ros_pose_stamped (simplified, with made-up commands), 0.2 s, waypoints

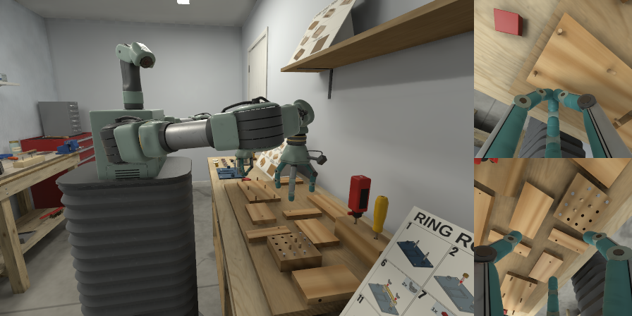R 535 -192 193, -1 0 -100, -100 -1 1, 108, tips 0 -63 147, 53 31 148, -53 31 147. L 478 314 100, 1 -1 -100, 91 -42 1, 0, tips 0 8 146, 6 -3 147, -7 -3 147. Base. Camera 229 -854 462, 17 96 -22, 98 -18 -1
right_pose: {position: {x: 0.5346, y: -0.1925, z: 0.1934}, orientation: {x: 0.710, y: -0.704, z: -0.003, w: 0.002}}
right_gripper: {position: 0.1080}
right_thumb: {thumb_x: 0.0000, thumb_y: -0.0629, thumb_z: 0.1472}
right_index: {index_x: 0.0533, index_y: 0.0308, index_z: 0.1475}
right_middle: {middle_x: -0.0532, middle_y: 0.0308, middle_z: 0.1473}
left_pose: {position: {x: 0.4780, y: 0.3141, z: 0.1002}, orientation: {x: 0.841, y: 0.540, z: 0.000, w: 0.006}}
left_gripper: {position: 0.0000}
left_thumb: {thumb_x: 0.0000, thumb_y: 0.0082, thumb_z: 0.1463}
left_index: {index_x: 0.0065, index_y: -0.0031, index_z: 0.1467}
left_middle: {middle_x: -0.0066, middle_y: -0.0031, middle_z: 0.1466}
base: {forward: 0.0000, left: 0.0000, turn_left: 0.000}

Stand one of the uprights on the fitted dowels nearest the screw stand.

right_pose: {position: {x: 0.5734, y: -0.1917, z: 0.1391}, orientation: {x: 0.710, y: -0.704, z: 0.000, w: -0.001}}
right_gripper: {position: 0.1347}
right_thumb: {thumb_x: 0.0000, thumb_y: -0.0754, thumb_z: 0.1467}
right_index: {index_x: 0.0656, index_y: 0.0374, index_z: 0.1472}
right_middle: {middle_x: -0.0656, middle_y: 0.0373, middle_z: 0.1470}
left_pose: {position: {x: 0.4777, y: 0.3139, z: 0.1004}, orientation: {x: 0.841, y: 0.540, z: 0.000, w: 0.006}}
left_thumb: {thumb_x: 0.0000, thumb_y: 0.0041, thumb_z: 0.1452}
left_index: {index_x: 0.0024, index_y: 0.0000, index_z: 0.1441}
left_middle: {middle_x: -0.0025, middle_y: -0.0001, middle_z: 0.1440}
base: {forward: -0.0001, left: 0.0000, turn_left: 0.001}
